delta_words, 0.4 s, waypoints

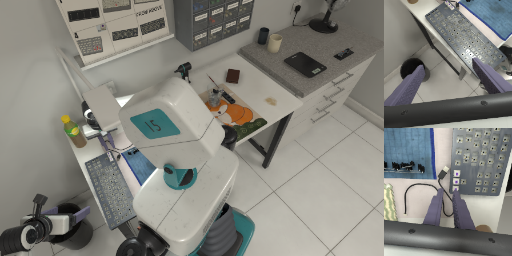R -398 954 656, 1 100 1, -90 1 -44, 20. L -433 849 312, 0 82 57, 100 0 1, 104. Base. Camera 1021, -1 78 62, 100 1 0

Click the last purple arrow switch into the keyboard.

R right 84 up 18 away 59 cw 29 L right 0 B500500500
